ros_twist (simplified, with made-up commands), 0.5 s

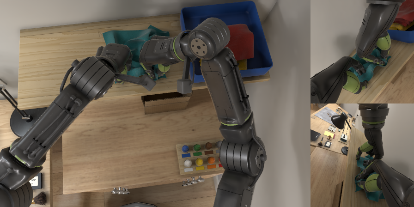R 578 -218 388, 1 0 -100, 50 87 0, 0, tips 14 38 125, 25 48 125, 7 52 126, -10 43 56, -22 42 51. L 595 -137 385, 0 -2 -100, -93 37 -1, 22, tips 15 -28 124, 23 -65 125, 6 -66 125, -10 -41 65, -21 -40 59. Base. Camera 277 -144 1044, 31 -8 -95, -22 -98 1

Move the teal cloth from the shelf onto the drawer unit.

right_twist: {linear: {x: -0.012, y: -0.037, z: 0.034}, angular: {x: 0.00, y: 0.00, z: 0.00}}
right_gripper: {position: 0.000}
right_thumb: {thumb_x: 0.000, thumb_y: 0.000, thumb_z: 0.000}
right_index: {index_x: 0.000, index_y: 0.000, index_z: 0.000}
right_middle: {middle_x: 0.000, middle_y: 0.000, middle_z: 0.000}
right_ring: {ring_x: 0.000, ring_y: 0.000, ring_z: 0.000}
right_little: {little_x: 0.000, little_y: 0.000, little_z: 0.000}
left_twist: {linear: {x: 0.001, y: -0.001, z: 0.000}, angular: {x: 0.00, y: 0.00, z: 0.00}}
left_gripper: {position: 0.023}
left_thumb: {thumb_x: 0.000, thumb_y: 0.000, thumb_z: 0.000}
left_index: {index_x: 0.000, index_y: 0.000, index_z: 0.000}
left_middle: {middle_x: 0.000, middle_y: 0.000, middle_z: 0.000}
left_ring: {ring_x: 0.000, ring_y: 0.000, ring_z: 0.000}
left_little: {little_x: 0.000, little_y: 0.000, little_z: 0.000}
cmd_vel: {linear: {x: 0.000, y: 0.000}, angular: {z: 0.000}}
